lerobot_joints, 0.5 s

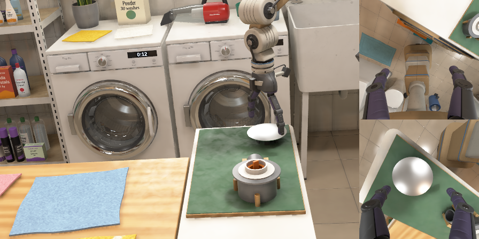R joints 93 86 -118 104 -65 -6 14, 245 -531 82, 0 0 -100, -5 100 0, 122, tips 0 -70 146, 0 69 147. L joints 115 -14 -90 90 -83 24 -74, 282 -30 292, 0 0 -100, 0 -100 0, 126, tips 0 75 146, 0 -74 147. Torso joints 635. Base. Camera 934 606 711, -33 -85 -41, -91 40 -11
{"right_j1.pos": 92.6, "right_j2.pos": 85.8, "right_j3.pos": -118.2, "right_j4.pos": 104.1, "right_j5.pos": -64.7, "right_j6.pos": -5.9, "right_j7.pos": 14.3, "right_grip.pos": 97, "right_thumb_x.pos": 0.0, "right_thumb_y.pos": -70.0, "right_thumb_z.pos": 145.6, "right_index_x.pos": 0.0, "right_index_y.pos": 69.1, "right_index_z.pos": 146.7, "left_j1.pos": 114.7, "left_j2.pos": -14.3, "left_j3.pos": -90.2, "left_j4.pos": 89.9, "left_j5.pos": -83.3, "left_j6.pos": 23.7, "left_j7.pos": -74.4, "left_grip.pos": 100, "left_thumb_x.pos": 0.0, "left_thumb_y.pos": 74.6, "left_thumb_z.pos": 146.0, "left_index_x.pos": 0.0, "left_index_y.pos": -74.1, "left_index_z.pos": 146.5, "t1.pos": 634.9, "forward.pos": 0.0, "left.pos": 0.0, "turn_left.pos": 0.0}

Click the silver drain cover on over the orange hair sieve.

{"right_j1.pos": 89.9, "right_j2.pos": 87.5, "right_j3.pos": -119.6, "right_j4.pos": 100.9, "right_j5.pos": -60.4, "right_j6.pos": -5.6, "right_j7.pos": 9.3, "right_grip.pos": 97, "right_thumb_x.pos": 0.0, "right_thumb_y.pos": -69.9, "right_thumb_z.pos": 146.1, "right_index_x.pos": 0.0, "right_index_y.pos": 69.1, "right_index_z.pos": 147.2, "left_j1.pos": 114.7, "left_j2.pos": -14.3, "left_j3.pos": -90.2, "left_j4.pos": 89.9, "left_j5.pos": -83.4, "left_j6.pos": 23.7, "left_j7.pos": -74.5, "left_grip.pos": 100, "left_thumb_x.pos": 0.0, "left_thumb_y.pos": 74.6, "left_thumb_z.pos": 146.0, "left_index_x.pos": 0.0, "left_index_y.pos": -74.1, "left_index_z.pos": 146.5, "t1.pos": 634.9, "forward.pos": 0.1, "left.pos": 0.0, "turn_left.pos": 0.0}
